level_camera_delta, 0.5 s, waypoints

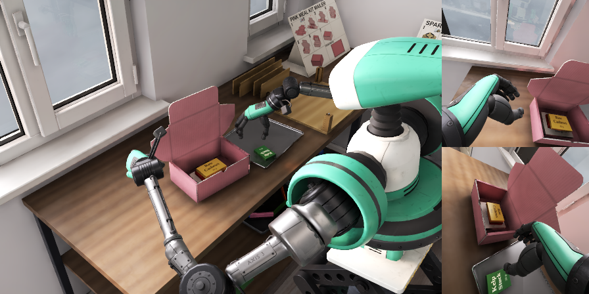R 105 883 1238, -8 100 1, -100 -8 4, 64, tips 15 8 124, 21 86 126, 4 87 125, -12 87 121, -27 89 109. L -196 787 972, 36 67 65, 87 0 -49, 26, tips 15 -27 124, 21 -67 125, 4 -67 125, -13 -68 122, -28 -70 109. Base. Camera 998, 0 60 80, 100 1 0

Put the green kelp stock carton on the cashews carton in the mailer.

R554529529499418500500t500500500m500500500r500500500l500500500 L500500500500500500499t500500500i500500500l500499500 B500500500
